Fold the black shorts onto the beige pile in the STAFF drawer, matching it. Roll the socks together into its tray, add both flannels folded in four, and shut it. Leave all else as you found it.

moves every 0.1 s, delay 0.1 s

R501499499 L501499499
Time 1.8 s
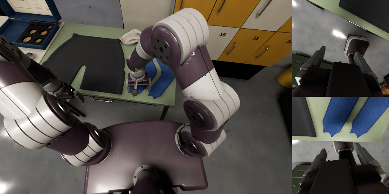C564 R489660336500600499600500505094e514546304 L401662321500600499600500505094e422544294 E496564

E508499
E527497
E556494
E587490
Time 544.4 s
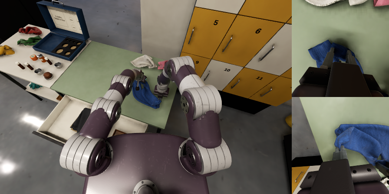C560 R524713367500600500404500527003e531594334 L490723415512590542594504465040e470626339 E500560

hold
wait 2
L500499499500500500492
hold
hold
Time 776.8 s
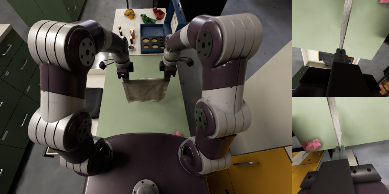C560 R525642358499600500498500600004e536541304 L472643356500600500502500400005e459543302 E500560

hold
hold
hold
hold
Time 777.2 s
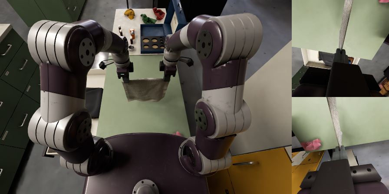C560 R525642358500600500498500600004e536541304 L472643356500600500502500400005e459543302 E500560

hold
hold
hold
hold
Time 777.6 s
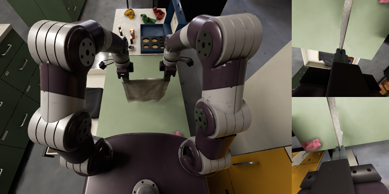C560 R525642358500600500498500600004e536541304 L472643356500600500502500400005e459543302 E500560

hold
hold
hold
hold
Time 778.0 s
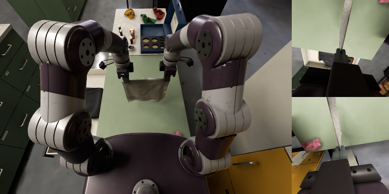C560 R525642358500600500498500600004e536541304 L472643356500600500502500400005e459543302 E500560

hold
hold
hold
hold
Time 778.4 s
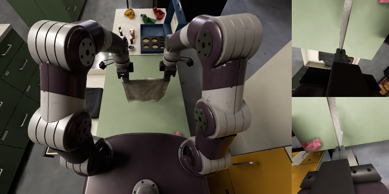C560 R525642358500600500498500600004e536541304 L472643356500600500502500400005e459543302 E500560

hold
hold
hold
hold
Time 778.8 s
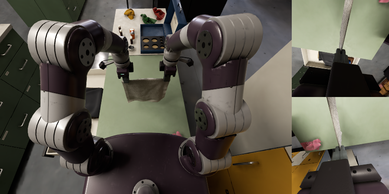C560 R525642358500600500498500600004e536541304 L472643356500600500502500400005e459543302 E500560

hold
hold
hold
hold
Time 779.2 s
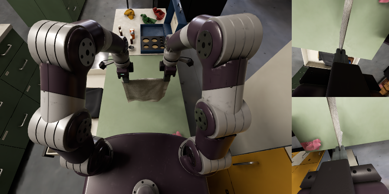C560 R525642358500600500498500600004e536541304 L472643356500600500502500400005e459543302 E500560

hold
hold
B497500500
B488499501
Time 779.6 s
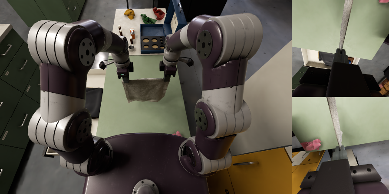C560 R525642358500600500498500600004e536541304 L472643356500600500502500400005e459543302 E500560

B476499502
B464499503
B454498503
B447497504
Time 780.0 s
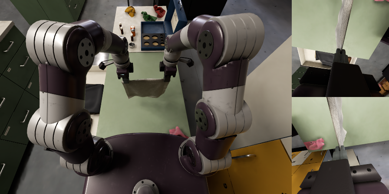C560 R525642356500600500498500600004e536541304 L472643355500600500502500400005e459542302 E500560

B441497504
B438498504
L500501501 B437498504
B439497505
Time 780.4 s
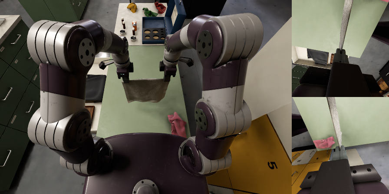C560 R525642357499600500498500600004e536541307 L472643356500600500502500400005e459543305 E500560

B443497504
B449498504
B457498503
B467498502
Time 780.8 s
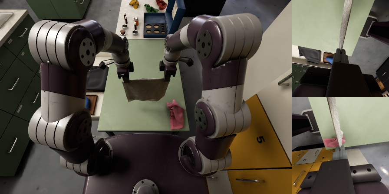C560 R525642358500600500498500600004e536541308 L472643357500600501502501400005e459543306 E500560

B479499501
B490500501
hold
hold
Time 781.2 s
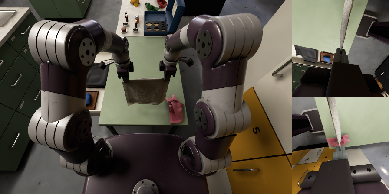C560 R525642358500600501498499600004e536541306 L472643357500600501502501400005e459543304 E500560

hold
hold
hold
hold
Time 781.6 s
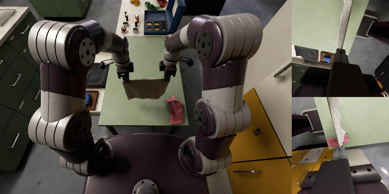C560 R525642357500600500498500600004e536541304 L472643356500600500502500400005e459543301 E500560

hold
hold
R500499500500500500500 L500499500500500500500
L500499499
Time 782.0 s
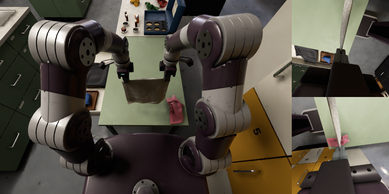C560 R525642358499600500497500600004e536541304 L472643356500600500502500400005e459543302 E500560

hold
hold
hold
hold
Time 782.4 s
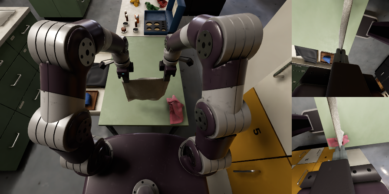C560 R525642358499600500497500600004e536541304 L472643356500600501502501400005e459543302 E500560

hold
hold
hold
hold
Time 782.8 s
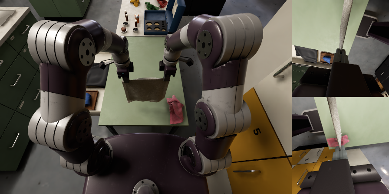C560 R525642358499600500497500600004e536541304 L472643356500600500502500400005e459543302 E500560

hold
hold
hold
hold
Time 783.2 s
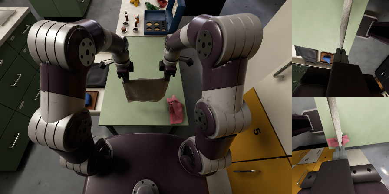C560 R525642358499600500497500600004e536541304 L472643356500600500502500400005e459543302 E500560

hold
hold
hold
hold
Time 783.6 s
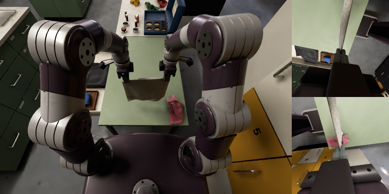C560 R525642358499600500497500600004e536541304 L472643356500600500502500400005e459543302 E500560

hold
hold
hold
hold
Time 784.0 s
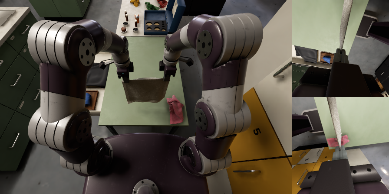C560 R525642358499600500497500600004e536541304 L472643356500600500502500400005e459543302 E500560

hold
hold
hold
hold
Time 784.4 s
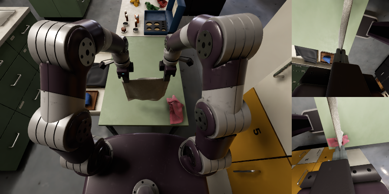C560 R525642358499600500497500600004e536541304 L472643356500600500502500400005e459543302 E500560

hold
hold
hold
hold
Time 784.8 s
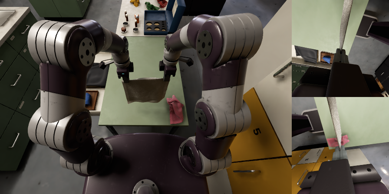C560 R525642358499600500497500600004e536541304 L472643356500600500502500400005e459543302 E500560

hold
hold
hold
hold
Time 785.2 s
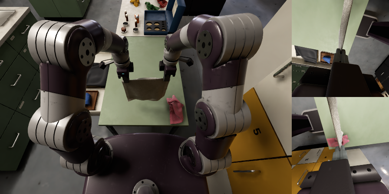C560 R525642358499600500497500600004e536541304 L472643356500600500502500400005e459543302 E500560

hold
hold
hold
hold
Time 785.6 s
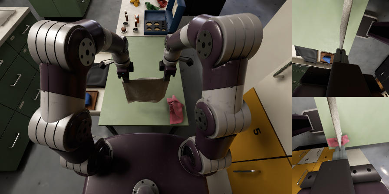C560 R525642358499600500497500600004e536541304 L472643356500600500502500400005e459543302 E500560

hold
hold
hold
hold
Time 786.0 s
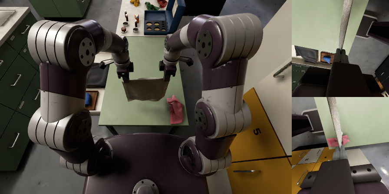C560 R525642358499600500497500600004e536541304 L472643356500600500502500400005e459543302 E500560

hold
hold
hold
hold
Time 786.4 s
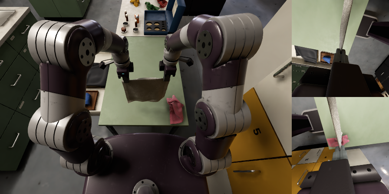C560 R525642358499600500497500600004e536541304 L472643356500600500502500400005e459543302 E500560

hold
hold
hold
hold
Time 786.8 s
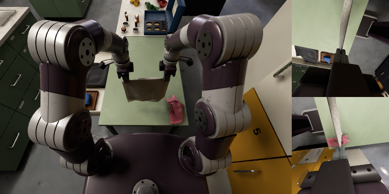C560 R525642358499600500497500600004e536541304 L472643356500600500502500400005e459543302 E500560

hold
hold
hold
hold
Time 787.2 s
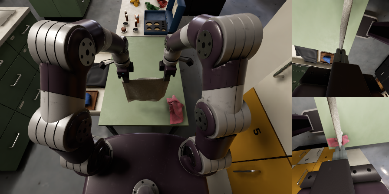C560 R525642358499600500497500600004e536541304 L472643356500600500502500400005e459543302 E500560

hold
hold
hold
hold
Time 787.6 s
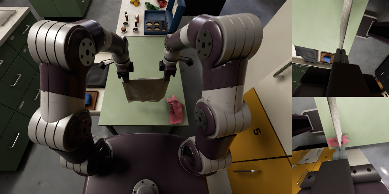C560 R525642358499600500497500600004e536541304 L472643356500600500502500400005e459543302 E500560

hold
hold
hold
hold
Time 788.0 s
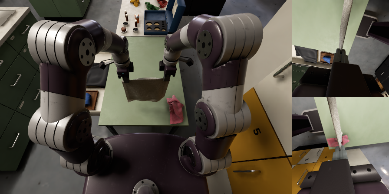C560 R525642358499600500497500600004e536541304 L472643356500600500502500400005e459543302 E500560

hold
R491505489 L489505490
R481510480500501500500 L479510482
R476511477 L475512479500501501500
R476511477500502500500 L474512479
